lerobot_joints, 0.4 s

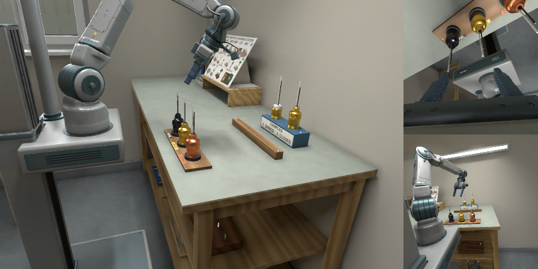R joints -33 30 -65 103 24 96 -12, 416 -66 257, -44 24 -86, -48 -88 0, 80. Torso joints 551. Base. Camera 155 -950 432, 30 87 -39, 95 -32 2
{"j1.pos": -33.1, "j2.pos": 30.5, "j3.pos": -64.6, "j4.pos": 102.9, "j5.pos": 23.8, "j6.pos": 96.0, "j7.pos": -11.9, "grip.pos": 73, "t1.pos": 551.1, "forward.pos": 0.0, "left.pos": 0.0, "turn_left.pos": 0.0}

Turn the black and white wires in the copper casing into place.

{"j1.pos": -13.6, "j2.pos": 38.1, "j3.pos": -64.6, "j4.pos": 97.7, "j5.pos": 29.3, "j6.pos": 97.6, "j7.pos": -14.1, "grip.pos": 32, "t1.pos": 551.2, "forward.pos": 0.0, "left.pos": 0.0, "turn_left.pos": 0.0}
